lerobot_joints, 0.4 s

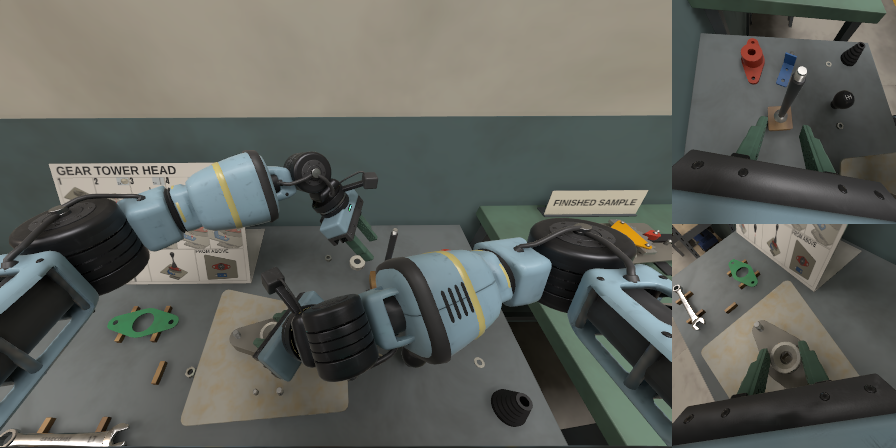R joints 99 14 -97 123 -142 65 59, 357 112 892, 31 56 -77, 87 -50 -1, 40. L joints 103 14 -85 74 -73 63 -52, 530 -71 914, -15 -59 -79, -97 25 0, 46. Torso joints 425. Base. Head 0 46. Camera 185 0 1335, 70 0 -72, 0 -100 0
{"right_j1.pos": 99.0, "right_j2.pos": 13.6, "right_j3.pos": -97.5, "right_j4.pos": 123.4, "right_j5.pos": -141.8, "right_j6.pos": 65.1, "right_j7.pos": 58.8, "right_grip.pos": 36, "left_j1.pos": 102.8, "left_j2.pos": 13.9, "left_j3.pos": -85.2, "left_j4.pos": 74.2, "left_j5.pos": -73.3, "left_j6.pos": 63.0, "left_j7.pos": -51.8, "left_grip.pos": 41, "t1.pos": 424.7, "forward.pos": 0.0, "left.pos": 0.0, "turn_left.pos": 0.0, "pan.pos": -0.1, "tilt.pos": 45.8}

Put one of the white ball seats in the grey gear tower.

{"right_j1.pos": 98.1, "right_j2.pos": 13.5, "right_j3.pos": -98.1, "right_j4.pos": 122.8, "right_j5.pos": -142.8, "right_j6.pos": 64.6, "right_j7.pos": 58.6, "right_grip.pos": 27, "left_j1.pos": 102.8, "left_j2.pos": 13.9, "left_j3.pos": -85.1, "left_j4.pos": 74.1, "left_j5.pos": -73.2, "left_j6.pos": 63.1, "left_j7.pos": -51.9, "left_grip.pos": 41, "t1.pos": 424.4, "forward.pos": -0.1, "left.pos": 0.0, "turn_left.pos": 0.0, "pan.pos": 0.0, "tilt.pos": 45.8}
